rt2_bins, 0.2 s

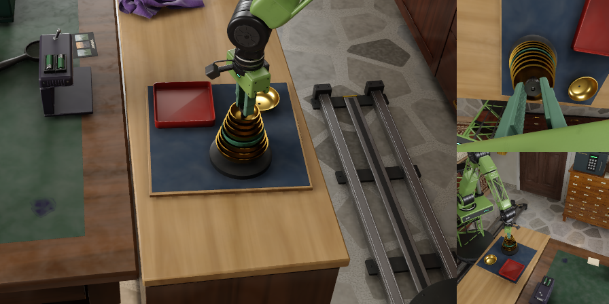R 739 58 167, 0 0 -100, 75 -66 0, 24. Camera 399 1276 1332, 20 -67 -72, -94 -34 5

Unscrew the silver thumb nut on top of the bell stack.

0 128 128 129 128 128 191 204
